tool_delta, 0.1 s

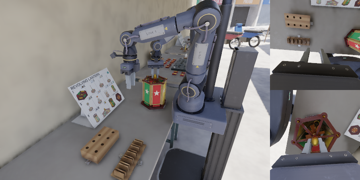R 141 408 1088, 0 100 0, -100 0 -1, 25. L -28 313 720, 0 100 0, 43 0 90, 35. Base. Camera 1460, -1 43 90, 100 2 0

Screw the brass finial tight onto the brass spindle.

R500500500500500555475 L500500500 B500500500
